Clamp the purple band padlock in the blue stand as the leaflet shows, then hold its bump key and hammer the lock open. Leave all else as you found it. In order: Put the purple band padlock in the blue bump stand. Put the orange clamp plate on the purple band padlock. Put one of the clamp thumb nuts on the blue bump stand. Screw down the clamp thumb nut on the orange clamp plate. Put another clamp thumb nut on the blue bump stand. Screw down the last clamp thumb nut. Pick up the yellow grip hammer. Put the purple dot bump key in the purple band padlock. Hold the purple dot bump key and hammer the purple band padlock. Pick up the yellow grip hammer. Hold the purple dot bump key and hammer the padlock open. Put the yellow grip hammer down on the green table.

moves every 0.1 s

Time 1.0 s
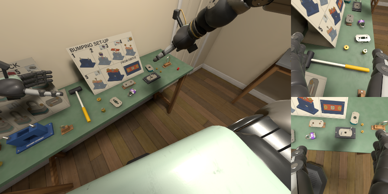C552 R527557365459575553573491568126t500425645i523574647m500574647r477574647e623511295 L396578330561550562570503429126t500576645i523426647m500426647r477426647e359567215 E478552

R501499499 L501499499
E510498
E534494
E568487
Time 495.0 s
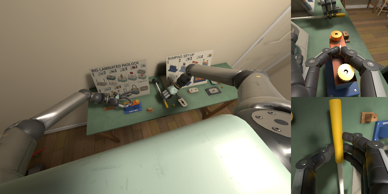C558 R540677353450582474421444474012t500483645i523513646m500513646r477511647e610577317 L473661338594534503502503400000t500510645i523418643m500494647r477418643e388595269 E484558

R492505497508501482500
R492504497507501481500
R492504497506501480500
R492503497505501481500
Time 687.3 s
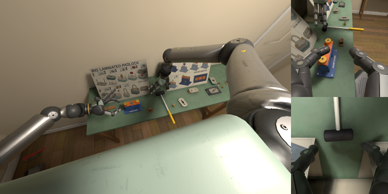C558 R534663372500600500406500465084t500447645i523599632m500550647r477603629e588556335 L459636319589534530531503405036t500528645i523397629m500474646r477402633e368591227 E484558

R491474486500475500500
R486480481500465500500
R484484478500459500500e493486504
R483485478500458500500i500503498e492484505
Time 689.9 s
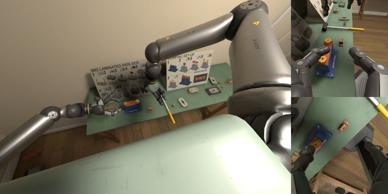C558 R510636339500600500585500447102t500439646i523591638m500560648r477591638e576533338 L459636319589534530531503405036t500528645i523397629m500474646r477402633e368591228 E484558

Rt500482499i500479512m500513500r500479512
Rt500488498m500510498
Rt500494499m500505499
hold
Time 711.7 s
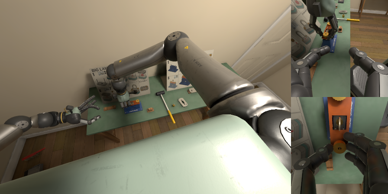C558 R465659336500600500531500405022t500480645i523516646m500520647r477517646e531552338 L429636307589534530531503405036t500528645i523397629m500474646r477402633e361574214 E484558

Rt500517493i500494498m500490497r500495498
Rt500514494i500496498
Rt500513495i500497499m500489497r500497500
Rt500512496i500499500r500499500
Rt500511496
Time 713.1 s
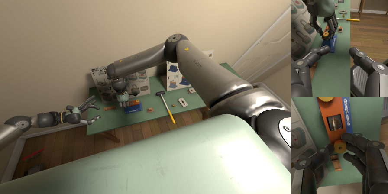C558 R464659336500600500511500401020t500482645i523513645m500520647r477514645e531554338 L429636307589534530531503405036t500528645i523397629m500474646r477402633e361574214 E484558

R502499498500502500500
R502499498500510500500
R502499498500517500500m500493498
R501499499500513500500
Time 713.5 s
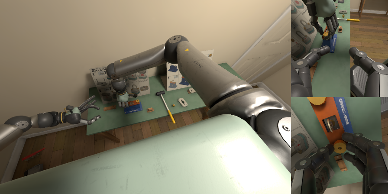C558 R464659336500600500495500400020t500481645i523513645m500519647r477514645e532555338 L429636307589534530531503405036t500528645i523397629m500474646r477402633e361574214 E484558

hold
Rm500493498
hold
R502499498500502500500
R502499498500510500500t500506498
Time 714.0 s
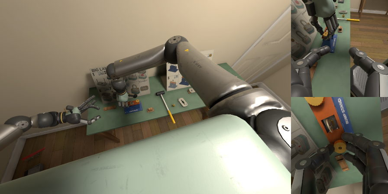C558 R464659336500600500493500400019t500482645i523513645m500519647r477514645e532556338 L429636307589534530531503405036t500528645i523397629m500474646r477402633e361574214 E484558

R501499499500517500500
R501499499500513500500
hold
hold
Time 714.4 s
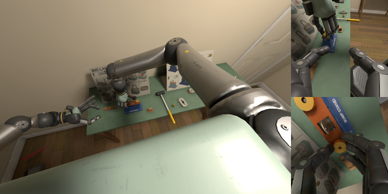C558 R464659336500600500476500403019t500482645i523513645m500519647r477514645e532557338 L429636307589534530531503405036t500528645i523397629m500474646r477402633e361574214 E484558

R502499499500510500500
R502499499500518500500
R502499499500513500500
hold
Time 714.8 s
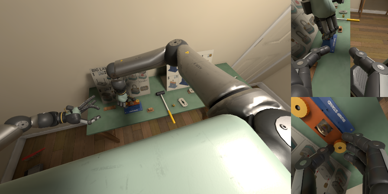C558 R464659336500600500461500408020t500482645i523513645m500519647r477515645e533559338 L429636307589534530531503405036t500528645i523397629m500474646r477402633e361574214 E484558

hold
hold
hold
R501499499500510500500
R501499499500518500500
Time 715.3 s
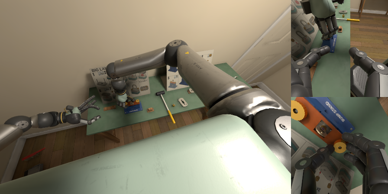C558 R464659336500600500452500413020t500482645i523513645m500519647r477515645e533559338 L429636307589534530531503405036t500528645i523397629m500474646r477402633e361574214 E484558

R501499499500514500500
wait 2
Rt500505498m500494498
Rt500502500m500498500
Rt500499500m500501500
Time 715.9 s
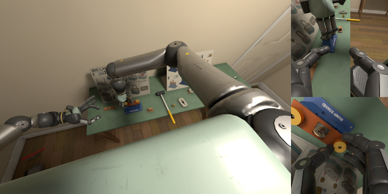C558 R464659336500600500445500417021t500481645i523513645m500520647r477515645e533560338 L429636307589534530531503405036t500528645i523397629m500474646r477402633e361574214 E484558

Ri500501500r500501500
Rt500499500i500502500m500501500r500502500
R502500499i500502500m500501500r500502500
Rt500497500i500504500m500503500r500504500
Rt500494500i500507501m500505500r500507501
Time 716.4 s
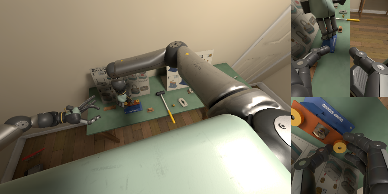C558 R464659336500600500445500417025t500479645i523516645m500522647r477517645e533561338 L429636307589534530531503405036t500528645i523397629m500474646r477402633e361574214 E484558

R501499499t500494499i500508501
Rm500501500r500505501
Rt500498500
Rr500502500
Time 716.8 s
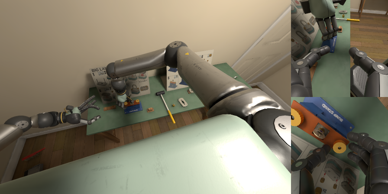C558 R464659336500600500445500417034t500474645i523523646m500525647r477523646e533561338 L429636307589534530531503405036t500528645i523397629m500474646r477402633e361574214 E484558

R501498499i500501500e498494500
R501491499t500501500e496485501
R501482499e498479501
R501479499e497477501
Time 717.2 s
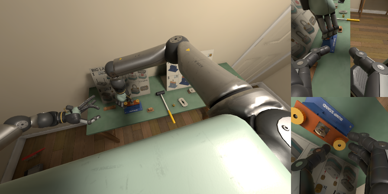C558 R464655336500600500445500417033t500474645i523524646m500525647r477524646e532555338 L429636307589534530531503405036t500528645i523397629m500474646r477402633e361574214 E484559

R502481499e497476500
R502483499e498483501
R501486500e499488500
R502493499e499495500
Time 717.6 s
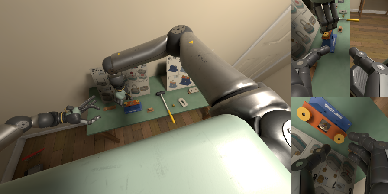C558 R464648336500600500445500417033t500474645i523524646m500525647r477524646e532547339 L429636307589534530531503405036t500528645i523397629m500474646r477402633e361574214 E484558

Re499500500
hold
hold
R503488499m500499500e502487501
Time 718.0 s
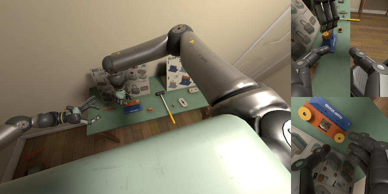C558 R464648336500600500445500417033t500474645i523524646m500525647r477524646e532547338 L429636307589534530531503405036t500528645i523397629m500474646r477402633e361574214 E484558

R508479499500501500500e506477501
R523486498500505500500e521484505
R540501496499508501500e536497508
R553512496499510501500
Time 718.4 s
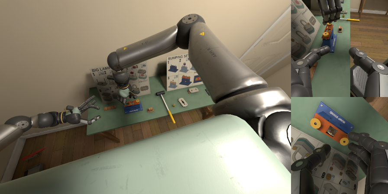C558 R474644336500600500439500421032t500474645i523524646m500524647r477524646e542541341 L430636307589534530531503405036t500528645i523397629m500474646r477402633e362574214 E484558

R559516495499511501500
R560518493499512501500
R560518492500513500500
R561518492500513500500
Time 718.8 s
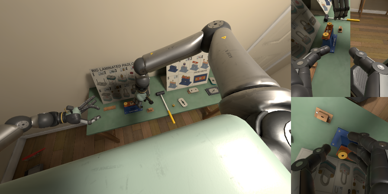C558 R499652333498600499426498433032t500474645i523524646m500524647r477524646e566547341 L429636307589534530531503405036t500528645i523397629m500474646r477402633e361574214 E484558

R560517491500513501500
R561516491501513501500
R561516490501513500500
R560516490501513500500
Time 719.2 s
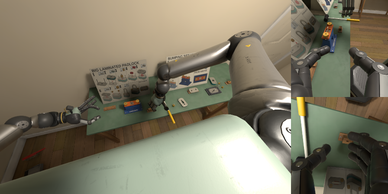C558 R525659330497600501414498449032t500474645i523524646m500524647r477524646e591552335 L429636307589534530531503405036t500528645i523397629m500474646r477402633e361574214 E484558

R558516489502513500500
R552514490502512499500
R544513490502511499500e534503474
R529518493501507499500
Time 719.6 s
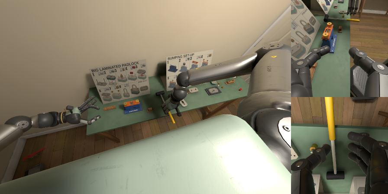C558 R547666325498600504406499465032t500474645i523524646m500524647r477524646e612555322 L429636307589534530531503405036t500528645i523397629m500474646r477402633e360574214 E484558

R515524497501504500500
R506523499
R502518499
R500510499
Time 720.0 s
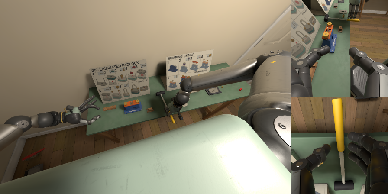C558 R551675325498600504405500469032t500474645i523524646m500524647r477524646e614559320 L429636307589534530531503405036t500528645i523397629m500474646r477402633e361574214 E484558

hold
hold
hold
hold
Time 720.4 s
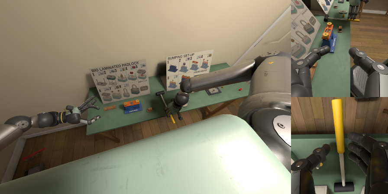C558 R551676325498600505405500469032t500474645i523524646m500524647r477524646e613559320 L429636307589534530531503405036t500528645i523397629m500474646r477402633e361574214 E484558

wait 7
R500499499
R500494499
R500489500
R501492500
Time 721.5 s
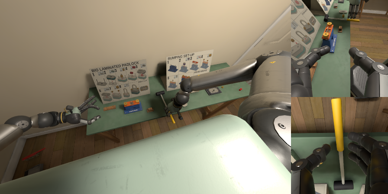C558 R551674325498600505405500469032t500474645i523524646m500524647r477524646e614558320 L429636307589534530531503405036t500528645i523397629m500474646r477402633e361574214 E484558

R501497499
hold
hold
R500507498t500503500i500498501m500498500r500497501
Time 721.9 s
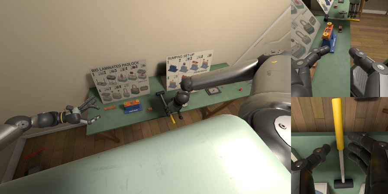C558 R551673325498600505405500469032t500474645i523524646m500524647r477524646e614558320 L429636307589534530531503405036t500528645i523397629m500474646r477402633e361574214 E484558

R500515497t500504499i500499500m500497499r500499500
R501518497t500501500m500498500
R501516499t500502500i500499500r500498500
R501513499t500505498i500497499m500497499r500496499
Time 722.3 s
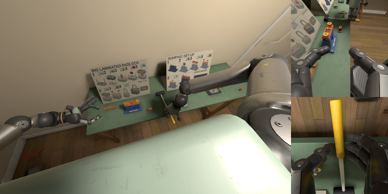C558 R551681324498600504405500469027t500477645i523522646m500522647r477522647e612562321 L429636307589534530531503405036t500528645i523397629m500474646r477402633e361574214 E484558

R500509499t500501500i500500501m500499500r500499500
R500505499i500499500m500501500
Rt500498501m500501500
R501501499500500500500
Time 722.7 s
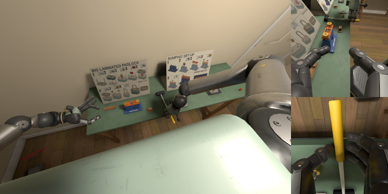C558 R551682324498600505405500469024t500478644i523521646m500521646r477521646e611563321 L429636307589534530531503405036t500528645i523397629m500474646r477402633e361574215 E484558

Rt500498501m500501500
Rt500499501i500499500m500499500r500499500
Rt500503501i500496500m500496500r500495500
hold
Rt500504500i500496500m500496500r500495500
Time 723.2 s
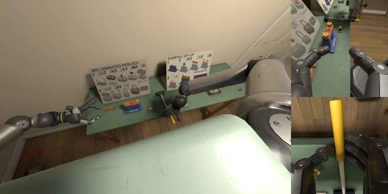C558 R551682324499600505405500469020t500480645i523518646m500518646r477517647e611563321 L429636307589534530531503405036t500528645i523397629m500474646r477402633e361574215 E484558

Rt500504500i500496500m500496500r500495500
Rt500505500i500496500m500496500r500495500
Ri500496500m500496500r500495500
Rt500501500i500496500m500496500r500500499
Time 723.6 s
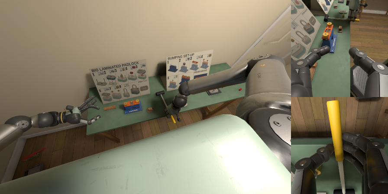C558 R551682324499600505405501469015t500481645i523514646m500514647r477514647e611563321 L429636307589534530531503405036t500528645i523397629m500474646r477402633e361574215 E484558

Rt500500499i500495500m500498500r500501499
Rt500501500i500501500m500500499r500499500
Rt500511497i500497499m500496499r500494499
Rt500519493i500493497m500492497r500490497
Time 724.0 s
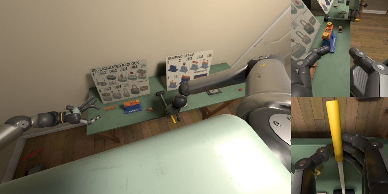C558 R551682324499600505405501469014t500481645i523513647m500513646r477513647e611563321 L429636307589534530531503405036t500528645i523397629m500474646r477402633e361574215 E484558

Rt500525489i500489495m500489496r500487495
Rt500523489i500489495m500489495
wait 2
R495501507t500522490m500489496
R489500517499502500500
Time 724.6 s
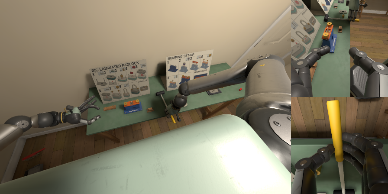C558 R550682325499600505405500469012t500483644i523512646m500512646r477513646e610563322 L429636307589534530531503405036t500528645i523397629m500474646r477402633e361574215 E484558

R484500526499503500500
R482499531499503500500
R479498537500503500500
R478497540499504500500
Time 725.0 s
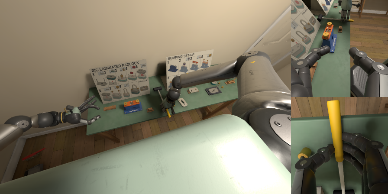C558 R543682338499600504404500473012t500483644i523512646m500513646r477513646e602564328 L429636307589534530531503405036t500528645i523397629m500474646r477402633e361574214 E484558

R479496539498503504500
R484495533498503509500e494496504
R494496519498501514500
R503496507497500519500
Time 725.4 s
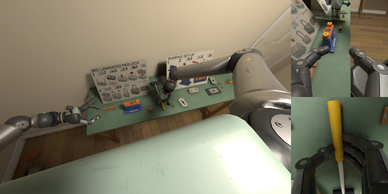C558 R536681352487599500404488477012t500483644i523513646m500513646r477513647e600563329 L429636307589534530531503405036t500528645i523397629m500474646r477402633e361574214 E484558

R509496501497500520500
R510496501497500521500
R508496501496499521500i500488495m500488495r500486494
R507496501495499520500
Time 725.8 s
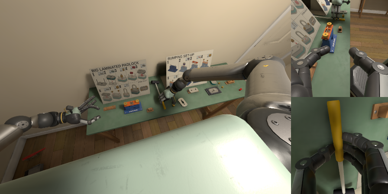C558 R537679353458591494412458478012t500483644i523513646m500513646r477513647e612564320 L429636307589534530531503405036t500528645i523397629m500474646r477402633e360574214 E484558

R507496501495499520500
R508496501495499520500
R509494501494500519500
R509493501493500519500
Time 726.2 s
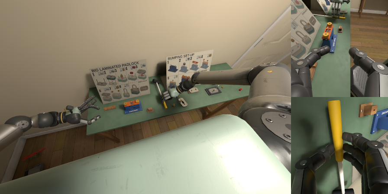C558 R540677353434574487428433482012t500483644i523513646m500513646r477513646e617567315 L429636307589534530531503405036t500528645i523397629m500474646r477402633e361574214 E484558

R508493501492500519500
R507493501491500519500
R507491501490500518500
R507490501490501518500
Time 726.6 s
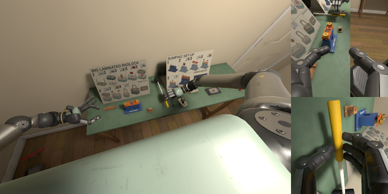C558 R543673354417551479450414492012t500483644i523513646m500513646r477513646e615574314 L429636307589534530531503405036t500528645i523397629m500474646r477402633e361574214 E484558

R507489501489502518500
R507488501489502517500
R506486502490501517500
R506485500491502517500
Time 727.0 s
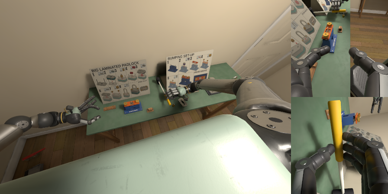C558 R546668355406524475474404508012t500483644i523513646m500513646r477512646e610584313 L429636307589534530531503405036t500528645i523397629m500474646r477402633e360574214 E484558

R506480492493502517500
R506475482496501516500
R506474469501499511500
R505476459504497505500
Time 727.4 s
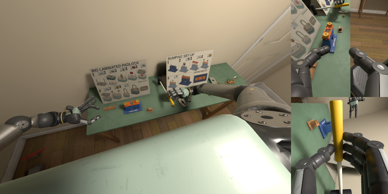C558 R548658348403501475495401515012t500483644i523513646m500513646r477512646e615587306 L429636307589534530531503405036t500528645i523397629m500474646r477402633e361574214 E484558

R503478458506497503500
R502481462506497502500
R502483465505497502500t500521491r500488495
R502485470505498502500
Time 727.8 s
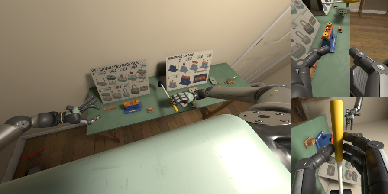C558 R549649332404500471497400507012t500483644i523513646m500513646r477512646e626577298 L429636307589534530531503405036t500528645i523397629m500474646r477402633e360574215 E484558

R502488473504498501500
R502489477503498501500
R502491482503499501500
R501492486503499501500
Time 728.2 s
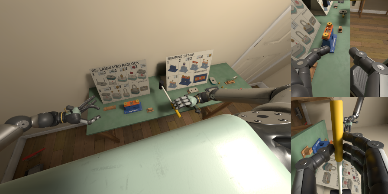C558 R550645322405501469498400503012t500483644i523513646m500512646r477511646e631571294 L429636307589534530531503405036t500528645i523397629m500474646r477402633e360575215 E484558

R501495492
R500498497
hold
hold
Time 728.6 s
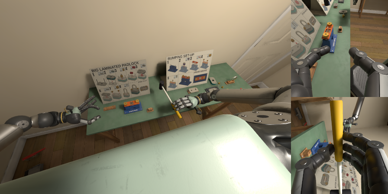C558 R550644320405501468499400502012t500483645i523513646m500512646r477511646e632569293 L429636307589534530531503405036t500528645i523397629m500474646r477402633e361574214 E484558

L490496496t500499500m500501500
L484494495t500496500m500504500
L502504506501500499500
L526516519501500497500t500496500m500504500
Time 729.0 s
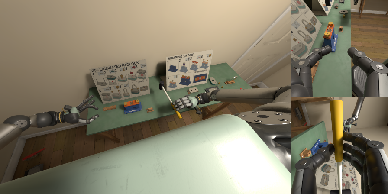C558 R551644320405501468499400502012t500483645i523513646m500512646r477511646e632570294 L428637309590532530531503405029t500525645i523397629m500477646r477402633e361574215 E484558

L542523528501500496500t500496500m500504500
L547525531501499497500t500496500m500504500
L549526531501499497500m500504499
L547525529501499498500t500492498i500504504m500513496r500498498e524535535
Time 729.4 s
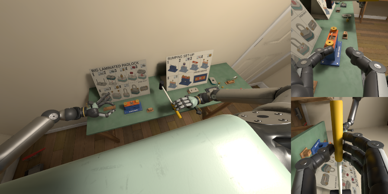C558 R550644320405501468499400502012t500483645i523513646m500512646r477511646e632570293 L448648322591527531531503405021t500521645i523397629m500482646r477402633e369593228 E484558

L543523526501499498500t500499500i500500501m500501500r500495496e524528532
L539521524t500496499i500501501m500505499r500496497
L532518520500499499500t500502501i500499499m500495502
L525514516r500497497
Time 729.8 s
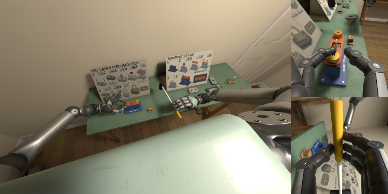C558 R550644320405501468499400502012t500483645i523513646m500512646r477511646e631570293 L464657333592524531532502405015t500518644i523399631m500485645r477399631e379604240 E484558

L520512511500499500500i500498498
L513508508
R499499498 L507503504
Li500497497
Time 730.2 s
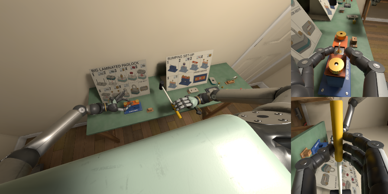C558 R550644320405501468499400502012t500483645i523513646m500512646r477511646e631570293 L470660336591525532533502405019t500520645i523400631m500483646r477398629e384608245 E484558

hold
hold
Rt500521491i500486494 L499500499
hold
L501500499t500497500i500498498m500502500
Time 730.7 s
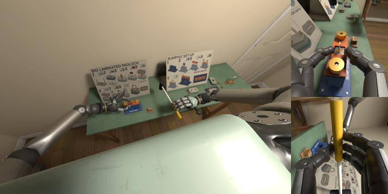C558 R550644320405501468499400502012t500483645i523513646m500512646r477511646e631570293 L470660336591525532533502406019t500520645i523400631m500483646r477398629e384608245 E484558

L503501500t500498499m500503499
L505502501501499499500t500491497i500501500m500513495r500504503
L505502501t500498500i500497497m500501500r500499500
L504501500t500497499i500497497m500504499r500500501
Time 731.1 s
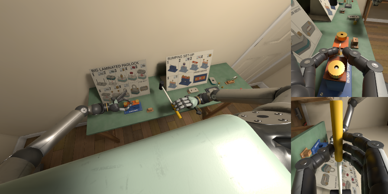C558 R550644320405501468499400502012t500483645i523513646m500512646r477511646e631570293 L472661337591524533533503406008t500515644i523402633m500489644r477399630e386609246 E484558

Lt500492497i500499499m500511496r500504503
Lt500501501i500496496m500498501r500500499
Lt500497500i500497497m500503500r500501500
Lt500505503m500492504r500495495
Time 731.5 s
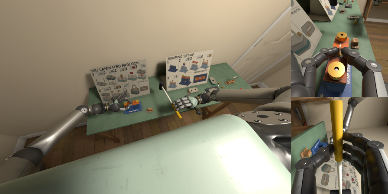C558 R550644320405501468499400502012t500483645i523513646m500512646r477511646e631570293 L472661337591524533533503406003t500512643i523403634m500491644r477403634e386609246 E484558

Lm500494503
Lm500495502r500494495
L497499498
hold
